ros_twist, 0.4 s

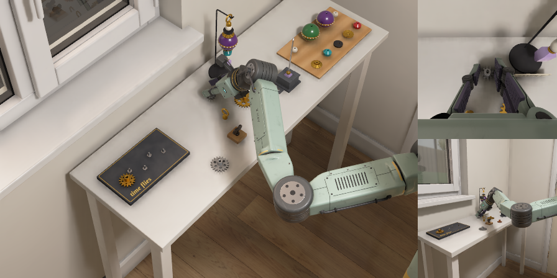R 859 203 35, 66 14 -74, 21 -98 -1, 29. Camera -230 1038 1541, 49 -37 -79, -59 -80 1

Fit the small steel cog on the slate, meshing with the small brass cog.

twist: {linear: {x: -0.001, y: 0.001, z: -0.005}, angular: {x: 0.00, y: 0.00, z: 0.00}}
gripper: {position: 0.000}
